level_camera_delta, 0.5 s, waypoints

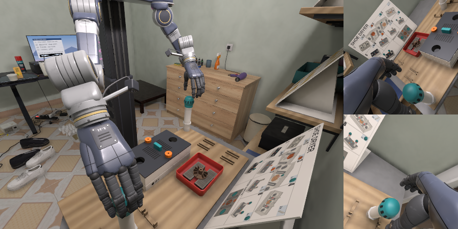R -90 291 226, 0 100 0, 66 0 -75, 89, tips 15 -5 125, 21 99 126, 4 98 126, -13 99 122, -28 98 106. L 100 289 766, 0 100 0, -36 0 93, 88, tips 15 5 125, 21 -98 125, 4 -98 125, -12 -99 121, -27 -99 105. Base. Camera 529, 2 48 88, 100 -4 0

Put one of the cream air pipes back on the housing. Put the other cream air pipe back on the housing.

R499554500500500500478t500511500i500488500m500488500r500488500l500492503 L501554501500500500476t500488500i500512500m500513500r500512500l500511504 B500500500
